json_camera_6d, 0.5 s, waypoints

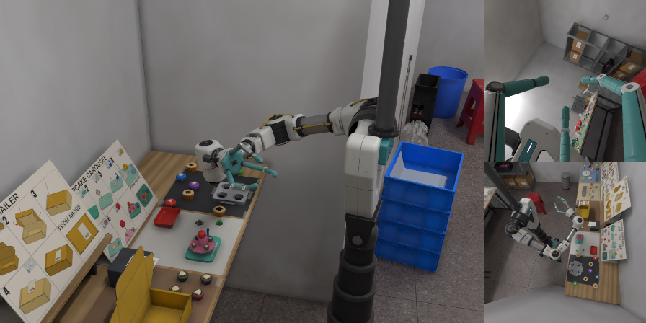R 58 34 1503, 57 21 -80, 23 89 40, 65, tips 0 -39 199, 34 19 199, -34 19 199. Base. Camera 2015, 0 -87 -49
{"arm": {"position": [0.058, 0.034, 1.503], "rotation": [-0.790, 0.407, -0.459, 0.228, 0.889, 0.396], "gripper": 0.065, "thumb": [0.000, -0.039, 0.199], "index": [0.034, 0.019, 0.199], "middle": [-0.034, 0.019, 0.199]}, "base": [0.000, 0.000, 0.000]}

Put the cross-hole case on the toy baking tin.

{"arm": {"position": [0.004, 0.024, 1.543], "rotation": [-0.643, 0.756, -0.119, 0.735, 0.654, 0.181], "gripper": 0.065, "thumb": [0.000, -0.038, 0.200], "index": [0.034, 0.020, 0.199], "middle": [-0.034, 0.020, 0.200]}, "base": [0.000, 0.000, 0.000]}
